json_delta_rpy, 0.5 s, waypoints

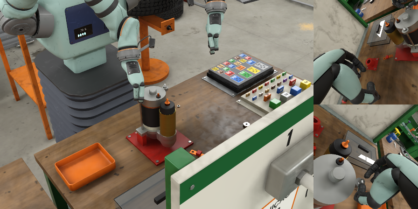R 421 -53 182, 0 0 -100, 90 -44 0, 7, tips 15 25 90, 15 53 92, 6 37 62. L 444 212 252, 0 0 -100, -77 64 0, 15, tips 14 -20 91, 14 -59 92, 6 -37 62. Base. Camera 1133 -520 795, -64 48 -60, 62 79 -3

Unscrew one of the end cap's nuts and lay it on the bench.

{"right": {"position": {"x": 0.5, "y": 2.5, "z": 0.0}, "rotation": {"roll": -0.3, "pitch": -0.1, "yaw": -33.0}, "grip": 0.01, "thumb": {"thumb_x": 0.0, "thumb_y": 4.0, "thumb_z": 0.0}, "index": {"index_x": 1.0, "index_y": -5.0, "index_z": 0.0}, "middle": {"middle_x": 0.0, "middle_y": 0.1, "middle_z": -0.7}}, "left": {"position": {"x": -0.3, "y": 0.7, "z": 0.4}, "rotation": {"roll": -0.1, "pitch": -0.1, "yaw": 0.0}, "thumb": {"thumb_x": 0.0, "thumb_y": 0.3, "thumb_z": -0.3}, "index": {"index_x": 0.0, "index_y": -0.1, "index_z": 0.0}, "middle": {"middle_x": 0.0, "middle_y": -0.1, "middle_z": -0.6}}, "base": {"forward": 0.0, "left": 0.1, "turn_left": 0.0}}
